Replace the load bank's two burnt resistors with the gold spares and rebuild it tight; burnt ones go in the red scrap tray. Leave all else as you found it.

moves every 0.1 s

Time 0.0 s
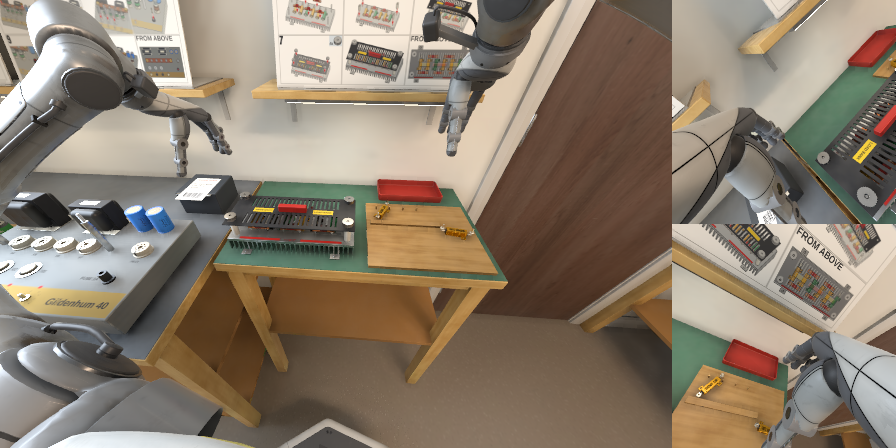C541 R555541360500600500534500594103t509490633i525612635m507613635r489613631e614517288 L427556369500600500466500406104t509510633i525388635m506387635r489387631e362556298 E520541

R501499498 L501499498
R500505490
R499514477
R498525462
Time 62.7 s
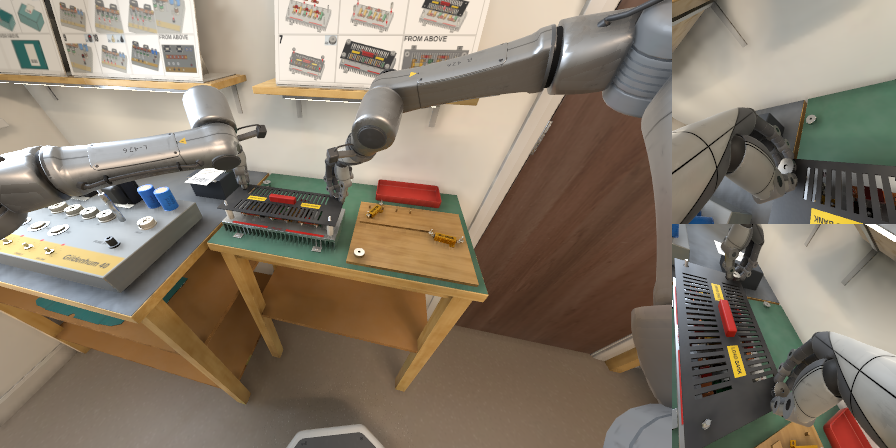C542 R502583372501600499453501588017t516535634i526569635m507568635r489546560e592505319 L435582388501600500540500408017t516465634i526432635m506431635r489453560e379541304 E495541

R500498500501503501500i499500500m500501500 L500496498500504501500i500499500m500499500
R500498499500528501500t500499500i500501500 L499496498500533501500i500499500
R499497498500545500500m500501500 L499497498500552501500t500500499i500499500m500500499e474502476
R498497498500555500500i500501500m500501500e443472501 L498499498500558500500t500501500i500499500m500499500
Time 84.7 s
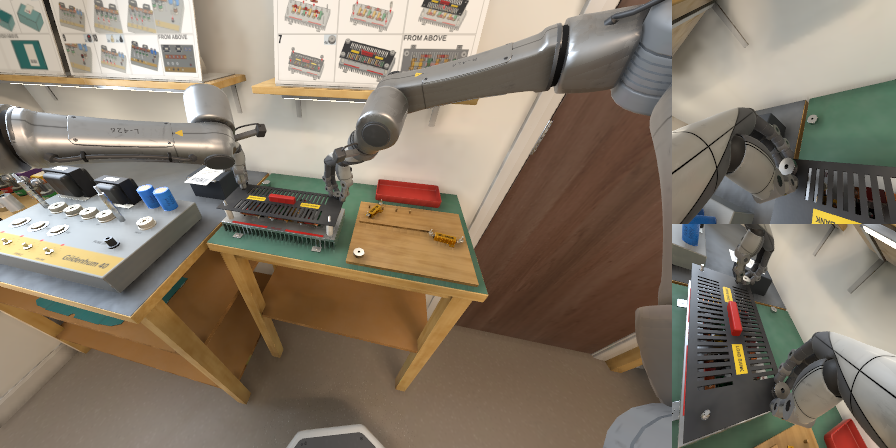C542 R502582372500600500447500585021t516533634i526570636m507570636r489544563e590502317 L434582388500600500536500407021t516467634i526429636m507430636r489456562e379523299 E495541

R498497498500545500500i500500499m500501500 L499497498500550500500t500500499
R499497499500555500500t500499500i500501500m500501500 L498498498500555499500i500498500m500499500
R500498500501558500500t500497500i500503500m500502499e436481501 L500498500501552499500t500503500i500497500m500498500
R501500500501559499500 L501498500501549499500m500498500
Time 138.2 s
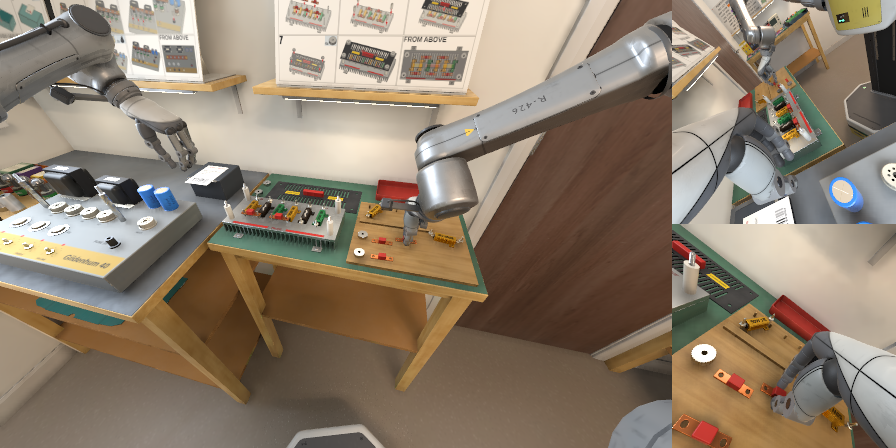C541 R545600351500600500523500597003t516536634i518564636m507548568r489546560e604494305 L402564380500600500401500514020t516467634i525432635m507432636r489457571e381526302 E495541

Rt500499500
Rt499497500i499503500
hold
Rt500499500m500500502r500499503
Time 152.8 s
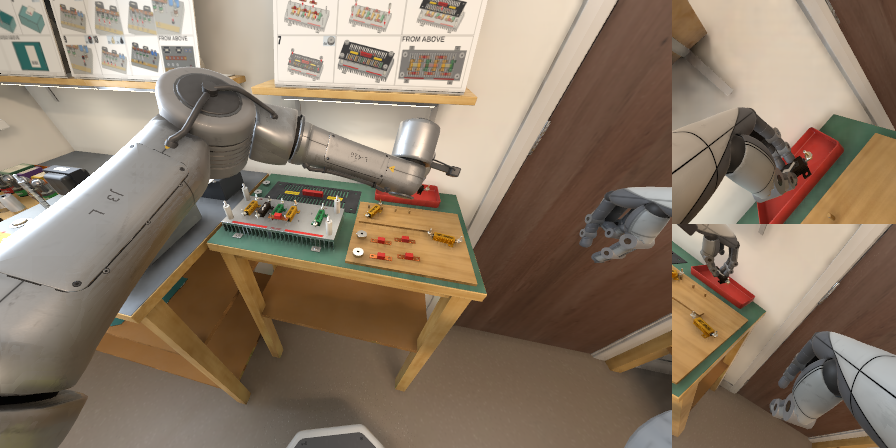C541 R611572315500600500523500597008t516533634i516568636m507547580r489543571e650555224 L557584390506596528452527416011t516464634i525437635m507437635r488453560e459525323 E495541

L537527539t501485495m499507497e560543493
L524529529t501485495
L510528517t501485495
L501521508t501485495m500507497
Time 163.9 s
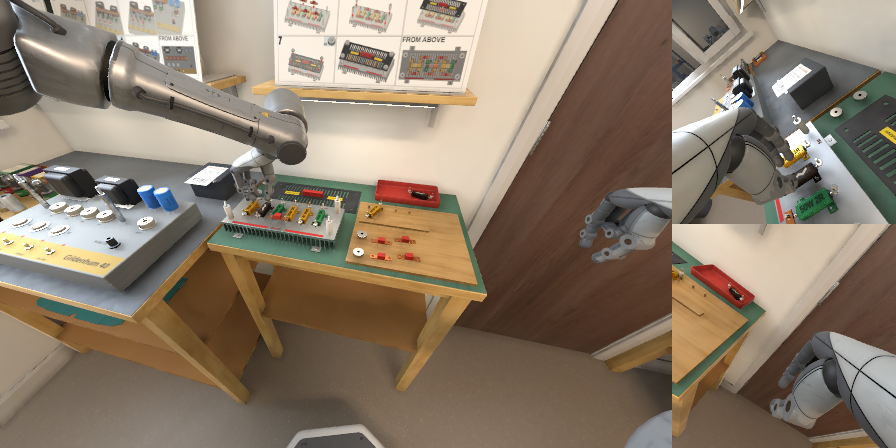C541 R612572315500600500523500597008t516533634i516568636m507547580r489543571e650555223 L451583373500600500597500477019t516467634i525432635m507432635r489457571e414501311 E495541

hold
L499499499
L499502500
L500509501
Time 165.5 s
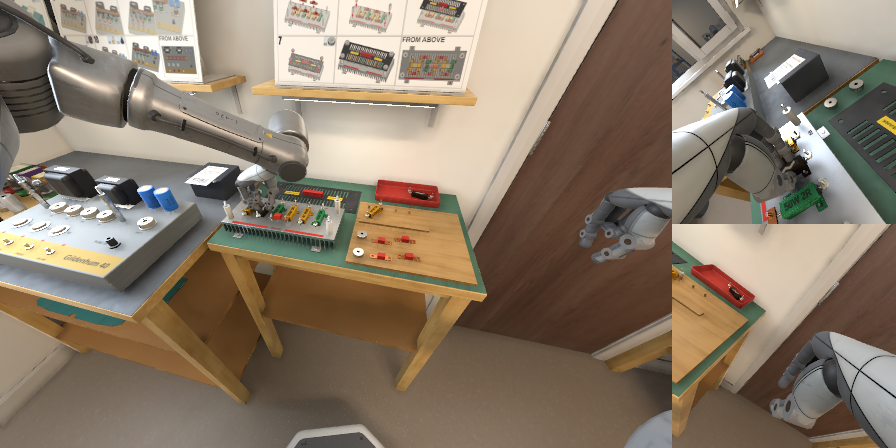C541 R611572315500600500523500597008t516533634i516568636m507547580r489543571e650555224 L451592374500600500597500477011t516463633i525435635m506435635r489457568e415506313 E495541

L499496499t501487496r500500497
L499493499t500487496r500499497
L499489498t500487496m500506497r500499497
L500478498t500487496r500499497
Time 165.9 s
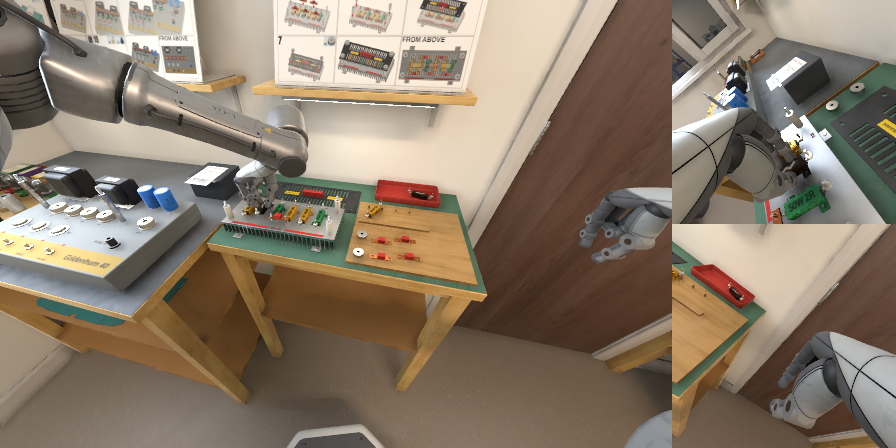C541 R611572315500600500523500597008t516533634i516568636m507547580r489543571e650555223 L451589374500600500597500477011t516463634i526436636m507436635r489456563e414505313 E495541

L501467499500501500500t500487496
L513463498501510500500t500487496r500499498e503481490
L527466497503522500500t500487496e503481489
L537479496505531500500t500487496r500498499e502488492
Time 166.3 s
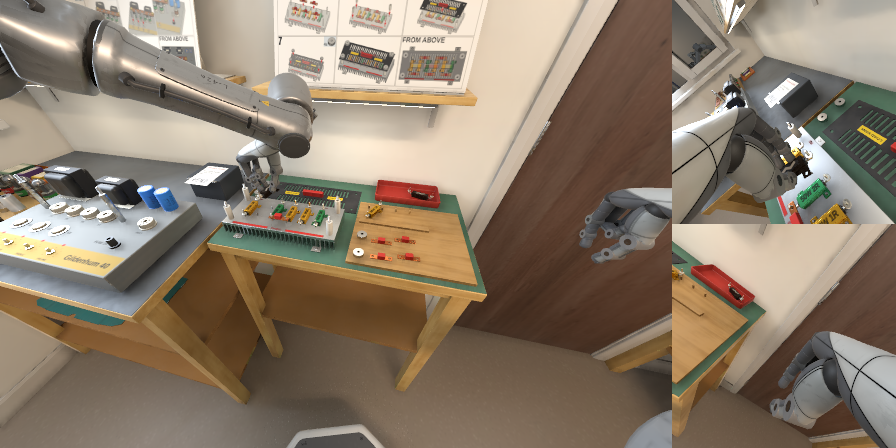C541 R611572315500600500523500597008t516533634i516568636m507547580r489543571e650555224 L458575373500600503591501458011t516463634i526436636m507436635r489454561e415498309 E495541

L541491497505534500500t500487496e500496497
L543498497505535500500t500487496e501500501
L543501497505535501500t500487496e500503502
L543501496505535501500t500487496e500505503
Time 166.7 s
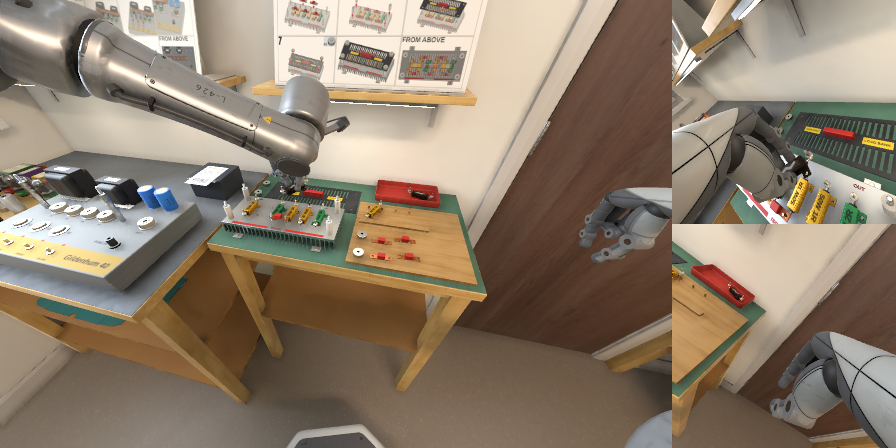C541 R611572315500600500523500597008t516533634i516568636m507547580r489543571e650555224 L476574373501600509559507420011t516463634i526436636m507436635r489453560e415496308 E495541

L543500496506535501500t500487496e500506504
L543499496506535502500t500487496
L543501496506535503500t500487496
L545501499506535503500t500487496
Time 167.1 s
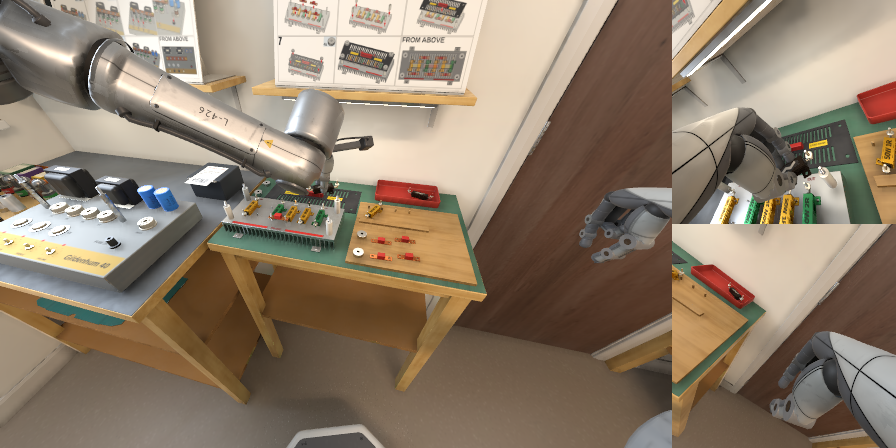C541 R611572315500600500523500597008t516533634i516568636m507547580r489543571e650555224 L494575372502599516514516402011t516463634i526436636m507436635r489453560e416499310 E495541

L547503502506535503500t500487496e508513510
L553505509506533504500t500487496e519515514
L558508517506530504500t500487496e529519518
L558513528504522503500t500487496e540524521
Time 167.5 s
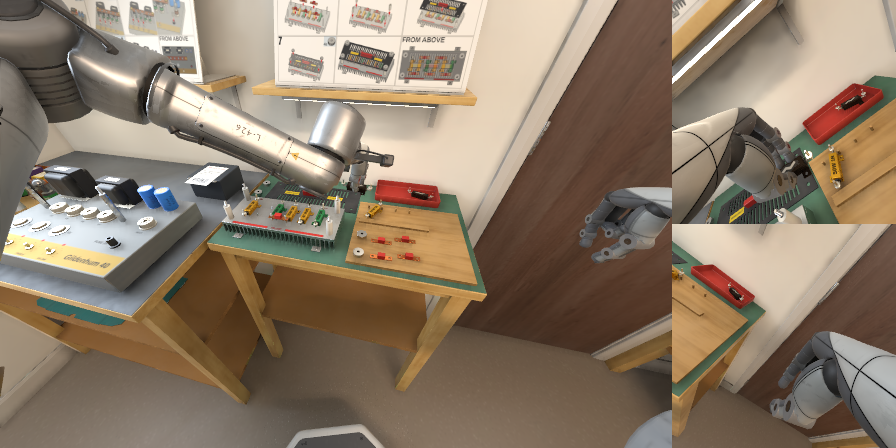C541 R611572315500600500523500597008t516533634i516568636m507547580r489543571e650555224 L517577378504597522469522408011t516463634i526436636m507436635r489453560e423504315 E495541

L555516537503514501500t500487496e547527520
L551518544t499487496e553531518
L548519546501502499500t499487496e557535515
L545522546t499487496e559541512
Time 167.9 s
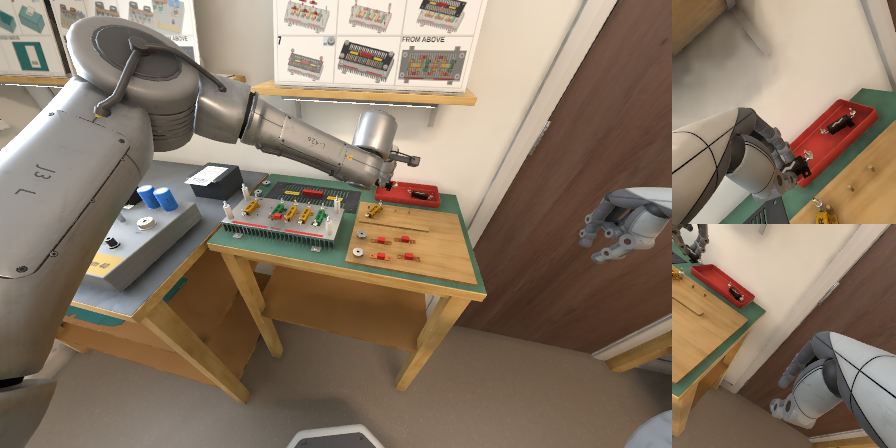C541 R611572315500600500523500597008t516533634i516568636m507547580r489543571e650555224 L535583393504597523461522411011t516463634i526436636m507436635r489453560e445515321 E495541

L541527543t499487496e557545507
L527530532t499487496m500505498e544543505
L513531519t499487496e526537504
L502523508t499487496i498508497e510525503
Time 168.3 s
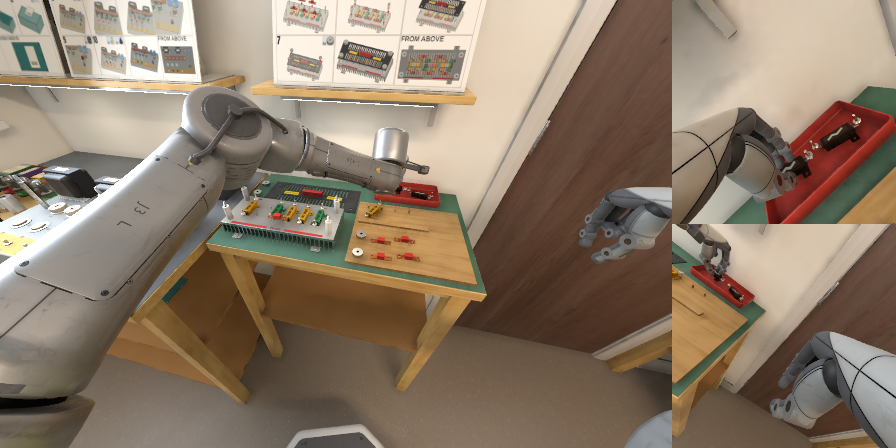C541 R611572315500600500523500597008t516533634i516568636m507547580r489543571e650555224 L547597407505597523461522411011t516463634i526436636m507436635r489453560e462530324 E495541

L498514502t499489496i499507497e504515502
L498505500t500495499i500503499m500502499e501507500
Lt500501500i500499500m500499500
hold
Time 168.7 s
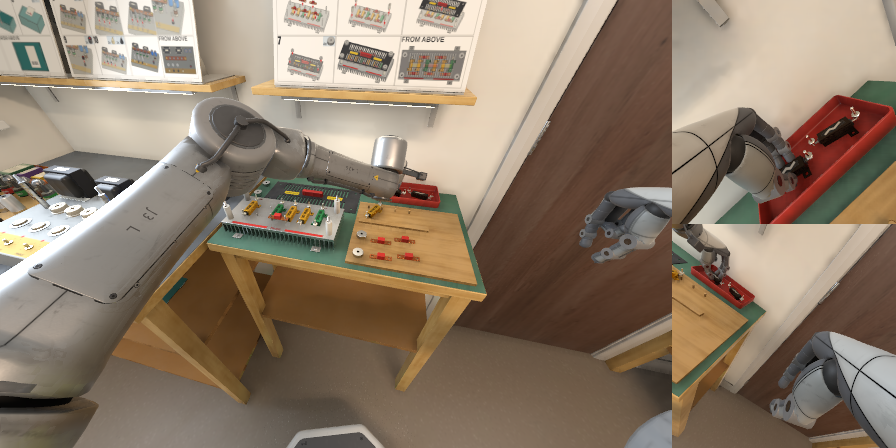C541 R611572315500600500523500597008t516533634i516568636m507547580r489543571e650555224 L547599408505597523462524411014t516465634i526435635m507434635r489453560e462533324 E495541

Li500499500m500499500
Lt500501500i500499500m500499500
L499499499i500498500m500498500
Li500498500r500501502
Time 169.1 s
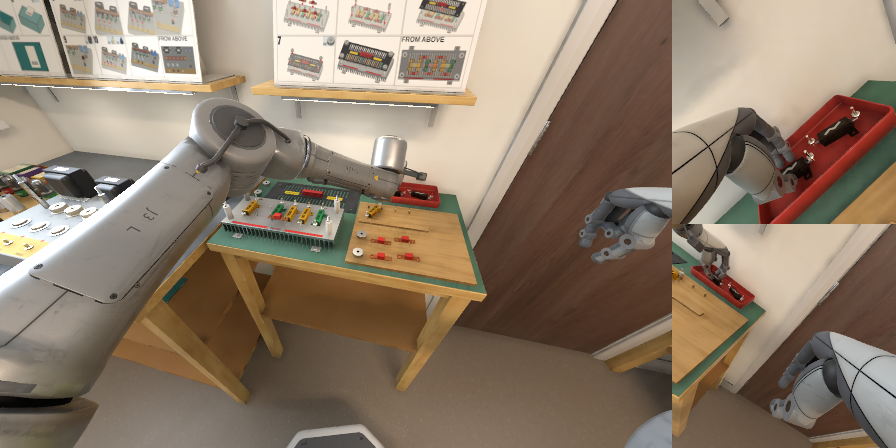C541 R611572315500600500523500597008t516533634i516568636m507547580r489543571e650555224 L547599408505597523462524411017t516466634i526433635m507433635r489453560e463533324 E495541

Lt500501500i500497500r500502505
Li500498500m500499500r500501506
Li500499500r500501506
Lt500501500r500501505
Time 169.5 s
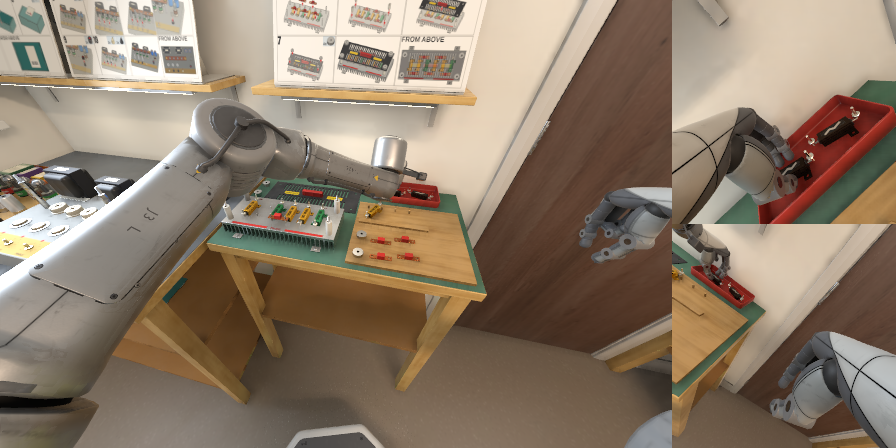C541 R611572315500600500523500597008t516533634i516568636m507547580r489543571e650555224 L547599408505597523462524411019t516467634i526431635m507432635r489455568e463533324 E495541

L499498499r500502504
L499495499
L497485496500497499500
L495473493499493498500r500500501
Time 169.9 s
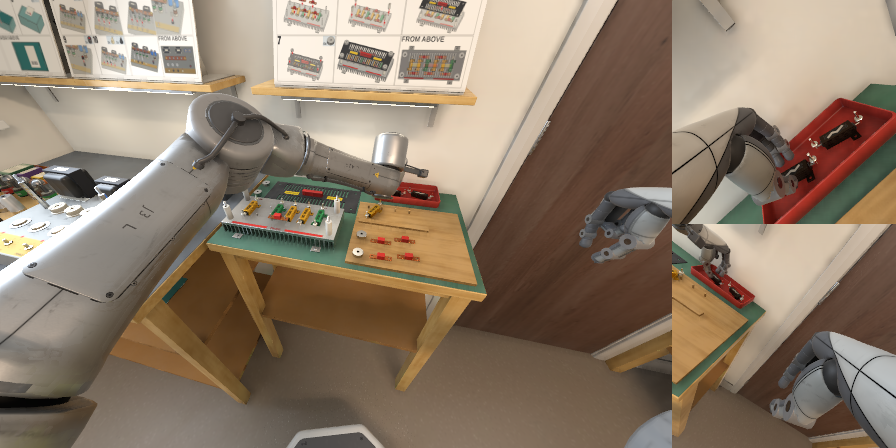C541 R611572315500600500523500597008t516533634i516568636m507547580r489543571e650555223 L547597407505597523463524410020t516467634i526431635m507432635r489457571e462532324 E495541

L490468486496484497500e501475494
L486472479494476496500e505472492
L483479475493470496500e507475491
L482486475493469497500e510482492
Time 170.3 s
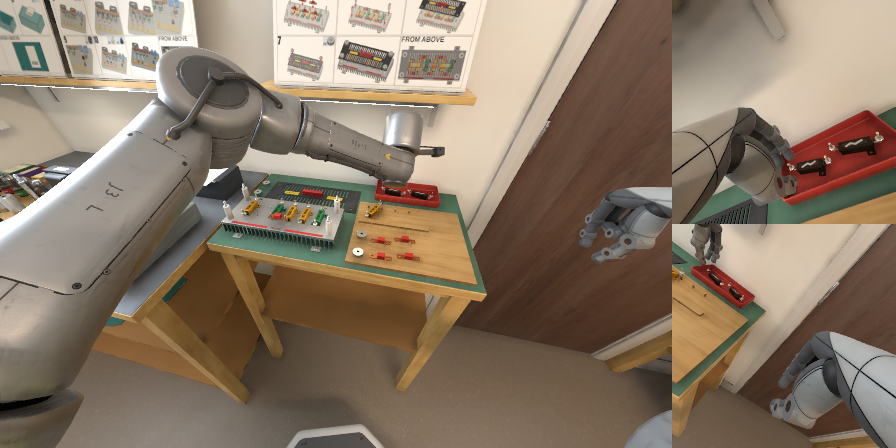C541 R611572315500600500523500597008t516533634i516568636m507547580r489543571e650555224 L541586399505598517498517402020t516467634i526431635m507432635r489457571e462521321 E495541

L482492474492468498500e514487492
L482495474492468498500e516490492
L482496474493468499500
L482498474493468500500
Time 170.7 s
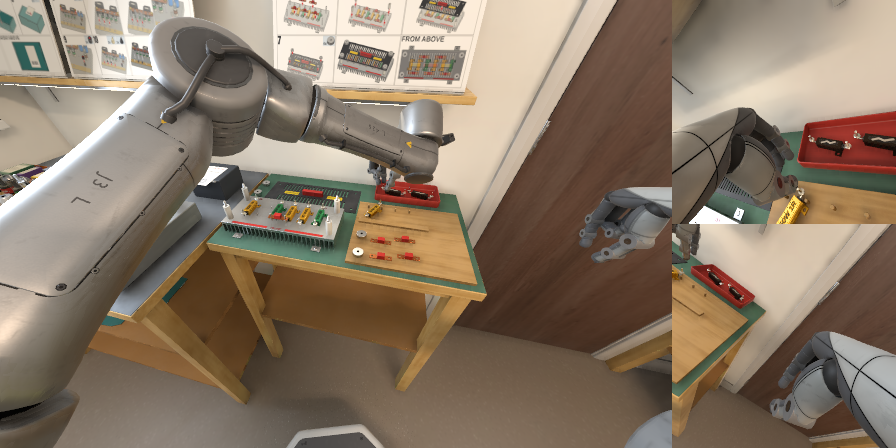C541 R611572315500600500523500597008t516533634i516568636m507547580r489543571e650555224 L535584390503599510537508407020t516467634i526431635m507432635r489457571e465515318 E495541

L483501474493468500500
L483505475493469501500
L486509480495475501500e517506497
L489512485496482501500e514506498
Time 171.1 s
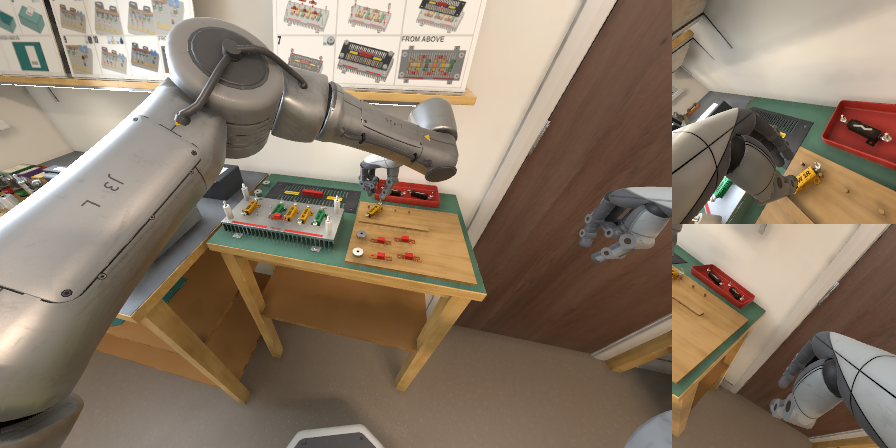C541 R611572315500600500523500597008t516533634i516568636m507547580r489543571e650555224 L528587380501600502573501432020t516467634i526431635m507432635r489457571e470515317 E495541

L494509491497490501500e509507499
L497504496
hold
hold
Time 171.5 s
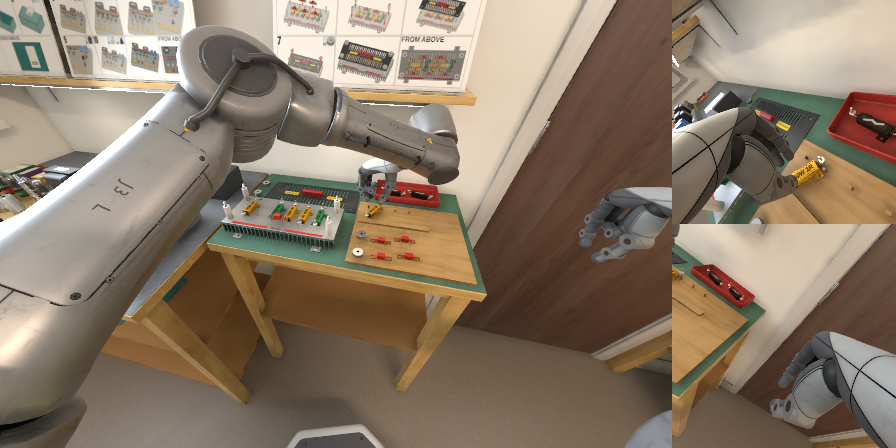C541 R611572315500600500523500597008t516533634i516568636m507547580r489543571e650555224 L527589378500600500577500436020t516467634i526431635m507432635r489457571e472516317 E495541

L498508500
L498517502
L498521502
L499518500i500502500m500501500
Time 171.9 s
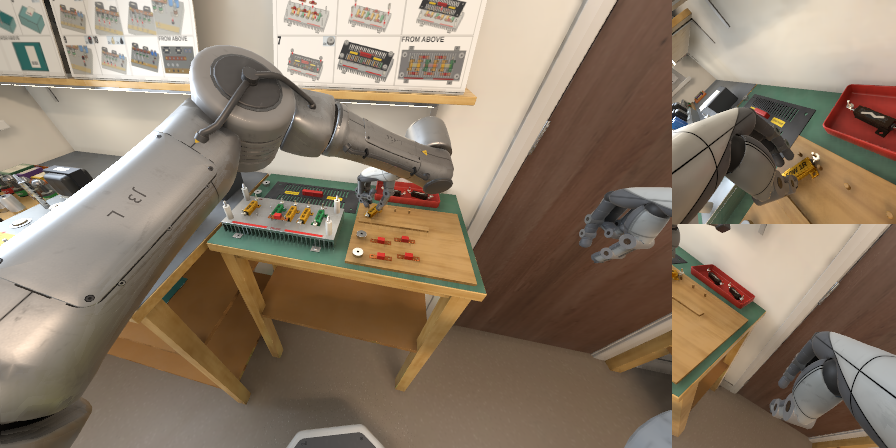C541 R611572315500600500523500597008t516533634i516568636m507547580r489543571e650555224 L527595379500600499577500436020t516467634i526431635m507432635r489457571e472520318 E495541

L499513499t500497500i500505500m500504500
L499508498501499500500i500505500
L499503499t500497501i500505500m500504501
L499501499500500500500t500502501i500499500m500505501
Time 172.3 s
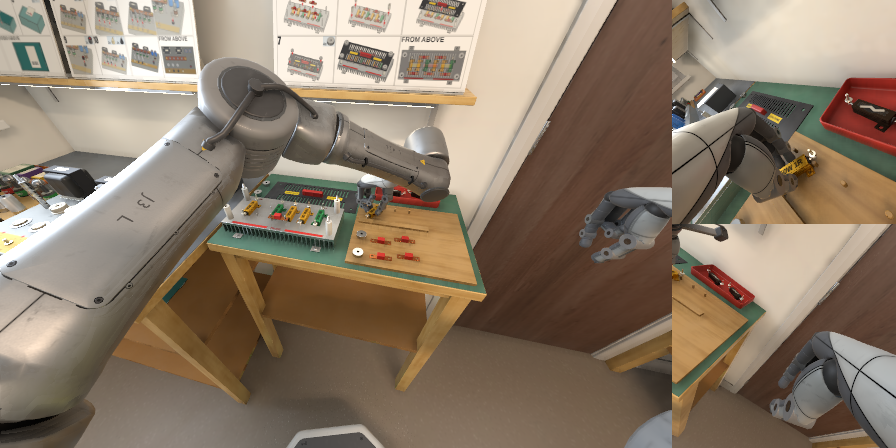C541 R611572315500600500523500597008t516533634i516568636m507547580r489543571e650555224 L527599380500600500578500437014t516466635i526436636m507436636r489457571e473523319 E495541

Lt500498499i500502499m500501499
Lt501490497i499505499m499502498r500500498
Lt502484495i499508498m499504497r500500497
L499497498t501485495m499506497r500500497
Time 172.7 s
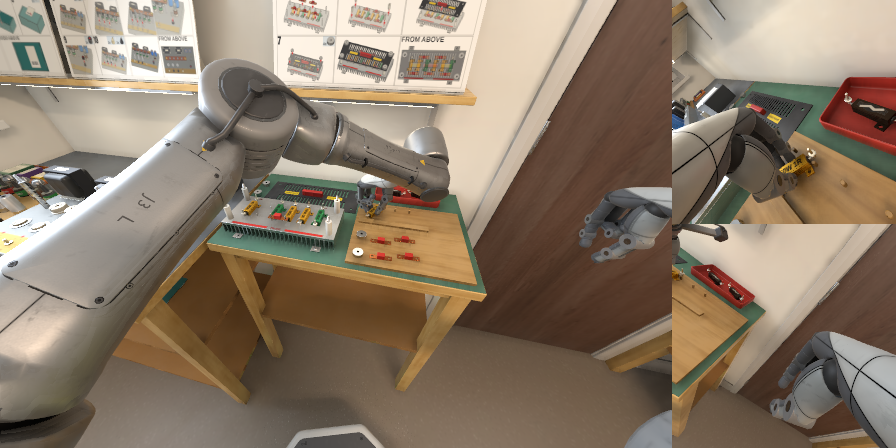C541 R611572315500600500523500597008t516533634i516568636m507547580r489543571e650555224 L527599379500600500577500437012t516464634i526437636m507436635r489457569e473523319 E495541

L499493498t501485495i498509497m500507497r500500497
L498482498t501485496r500500497
L496469495500499500500t501485496r500500497e499482494
L488460484500496500500t501485495r500499497
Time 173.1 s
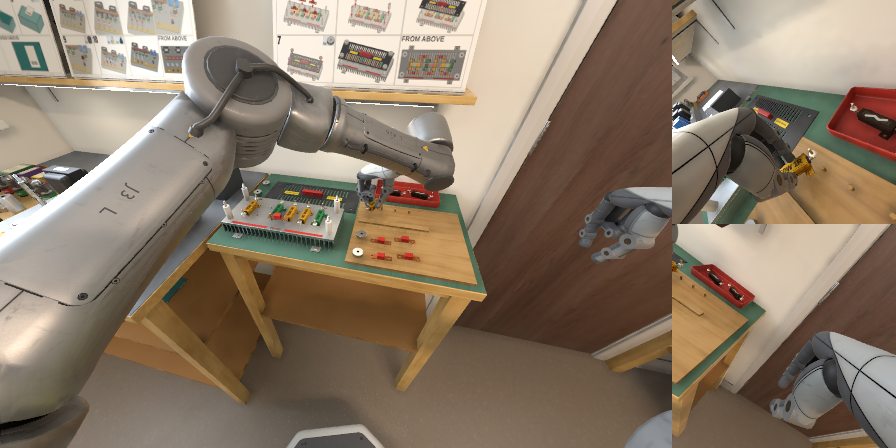C541 R611572315500600500523500597008t516533634i516568636m507547580r489543571e650555224 L526590378500600500578500437011t516464634i525437636m507436635r489457565e472518318 E495541

L478457471500492500500t501485495r500499497
L466459466500490500500t501485495r500499497
L457466469500489500500t501485495r500499497
L447479482499489500500t501485495e460474494
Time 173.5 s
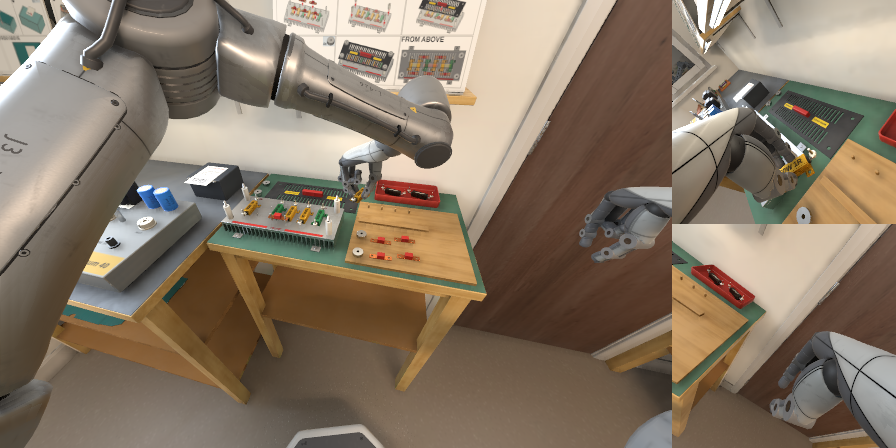C541 R611572315499600500523500597008t516533634i516568636m507547580r489543571e650555224 L512576366501600501586500449011t516464634i525437636m507436635r489455561e459503315 E495541

L438490496499489501500t501485495r500499499
L434498504499490501500t501485495r500498499
L433500506499491501500t501485495
L434500507499491500500t501485495
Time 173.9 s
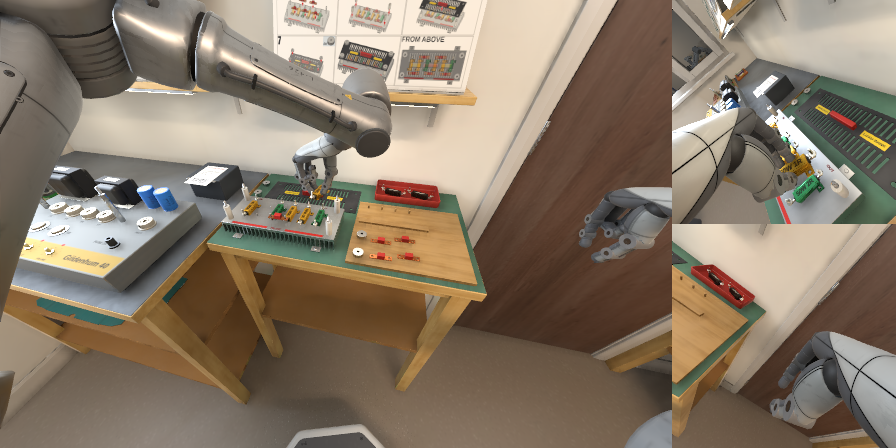C541 R611572315499600500523500597008t516533634i516568636m507547580r489543571e650555224 L486575368500600500592500461011t516464634i525437636m507436635r489453560e439498313 E495541

L435499506499491500500t501485495e457498495
L434499506500491501500t501485496e459498492
L436501506500491501500t500485496e461501492
L443512505500492500500t500485495e466508496
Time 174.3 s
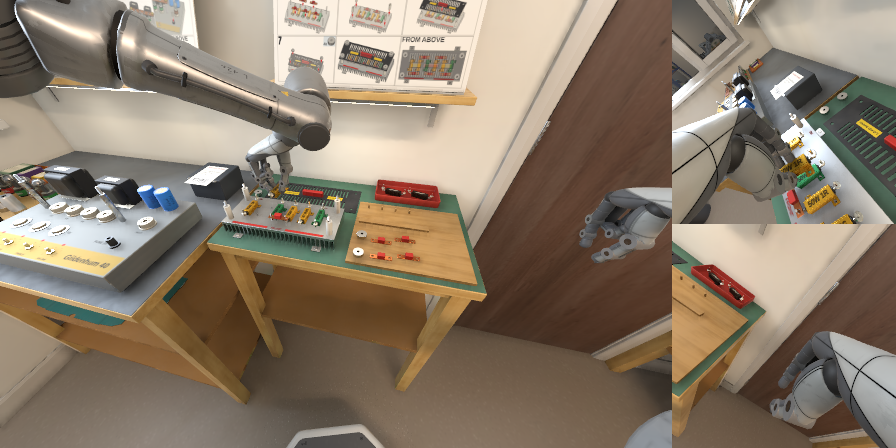C541 R611572315499600500523500597008t516533634i516568636m507547580r489543571e650555224 L460575371500600500596500473011t516464634i525437636m507436635r489453560e421497310 E495541

L454523505500494500500t500485495
L472528502500496501500t500485495
L489525500t500485495
L498515499t500485495
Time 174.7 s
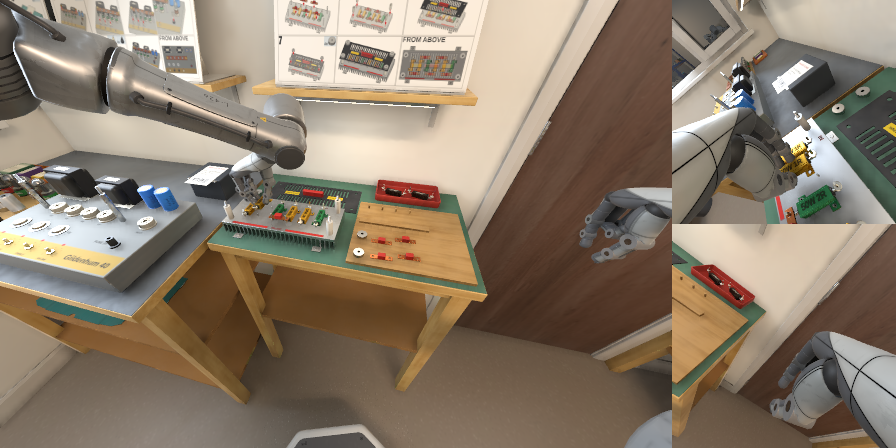C541 R612572315500600500523500597008t516533634i516568636m507547580r489543571e650555223 L450586372500600500597500477011t516464634i525437636m507436635r489453560e413502311 E495541

L500505499t500485495
Lt500485495
Lt500485495
L499500499t500485495
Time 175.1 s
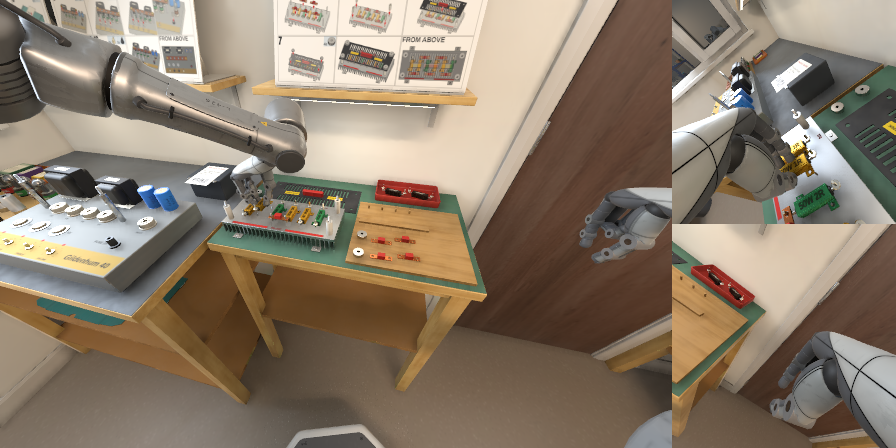C541 R611572315500600500523500597008t516533634i516568636m507547580r489543571e650555224 L450587372500600500597500477011t516464634i525437636m507436635r489453560e413503311 E495541

L499503500500499500500t500485495
L499506501499498500500t500485495
L499510500t500485495
L499511499t500485495
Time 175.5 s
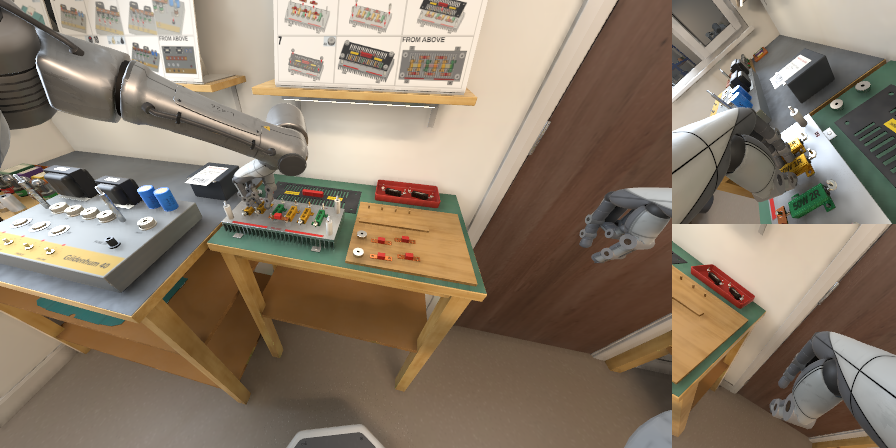C541 R611572315500600500523500597008t516533634i516568636m507547580r489543571e650555224 L450590372499600499598500479011t516464634i525437636m507436635r489453560e414505312 E495541

L499509499t500485495
L499505499t500485495
L499503499t500485495
Lt500485495
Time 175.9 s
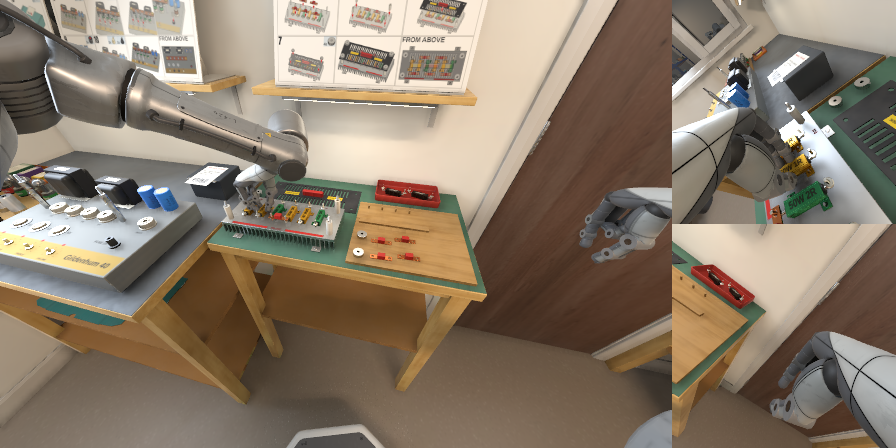C541 R611572315500600500523500597008t516533634i516568636m507547580r489543571e650555224 L450592372499600499598500479011t516464634i525437636m507437635r489453560e414506313 E495541

Lt500485495m499506498
Lt500485495
Lt500489497i499507498m500504499
L499500498t500496499i500502499m500501499
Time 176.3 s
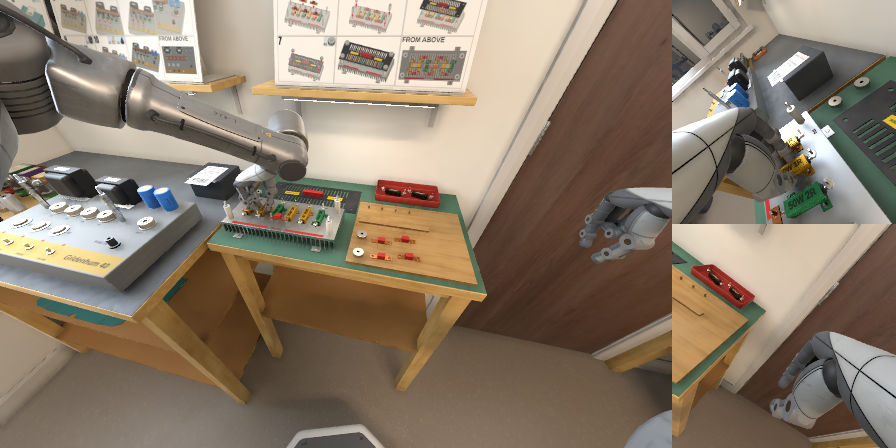C541 R611572315500600500523500597008t516533634i516568636m507547580r489543571e650555224 L450592373499600499598500479011t516464634i525437636m507437635r489453560e414506313 E495541

Lt500501500i500499500m500499500
L499500499m500499500
L499499499i500499500m500499500
Lt500500499i500499500m500498501
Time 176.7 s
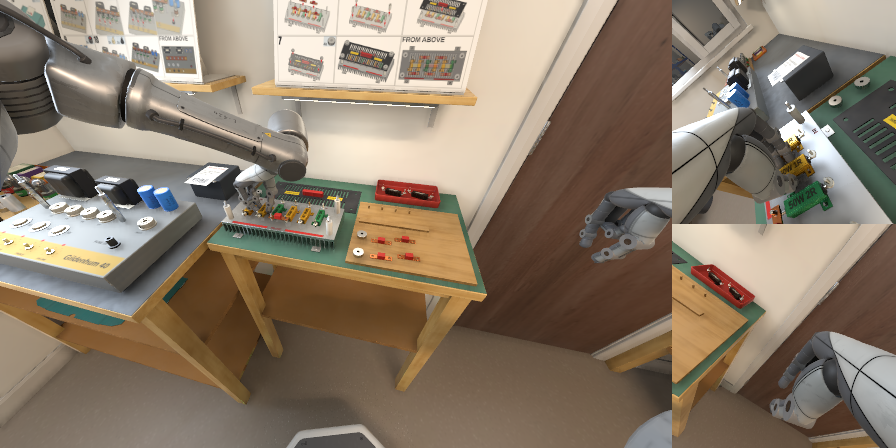C541 R611572315500600500523500597008t516533634i516568636m507547580r489543571e650555224 L450592372499600499598500479014t516466634i526436636m507436634r489453560e414506313 E495541

Lt500502500i500497500m500496501
hold
Lm501495500
Lt500499500
